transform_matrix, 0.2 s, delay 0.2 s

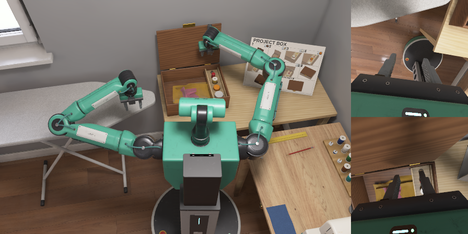R 730 -58 1036, 34 5 -94, 17 -99 1, 43. L 327 330 1055, 0 0 -100, 18 -98 1, 60. Base. Camera -711 64 2430, 58 3 -82, 2 -100 -3
right matrix: 0.924 0.168 0.344 0.730 0.161 -0.986 0.050 -0.058 0.348 0.009 -0.938 1.036; gripper: 0.043
left matrix: 0.985 0.175 0.002 0.327 0.175 -0.985 -0.005 0.330 0.002 0.005 -1.000 1.055; gripper: 0.060
base: 0.000 0.000 0.000

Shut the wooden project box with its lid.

right matrix: 0.879 0.166 0.446 0.741 0.150 -0.986 0.072 -0.017 0.452 0.004 -0.892 1.126; gripper: 0.077
